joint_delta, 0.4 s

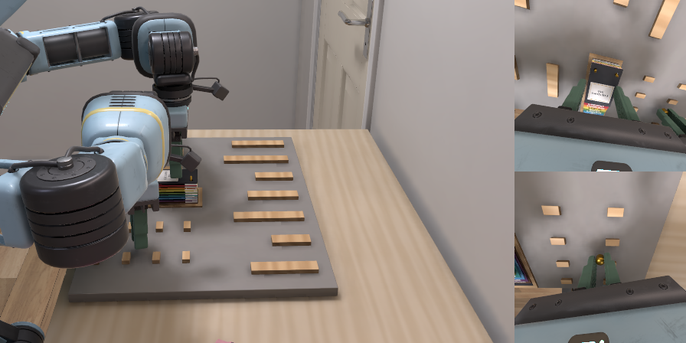R joints 134 36 -95 124 -82 87 -105, 407 -121 848, -1 -1 -100, 21 -98 0, 15. L joints 128 25 -82 107 95 -98 81, 468 65 887, 2 -1 -100, -4 -100 1, 51. Torso joints 289. Base. Camera 473 -1041 1410, 12 89 -44, 99 -12 3

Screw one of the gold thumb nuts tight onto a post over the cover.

R532354520342551515545494 L508648512639531494493476 T498 B500500500
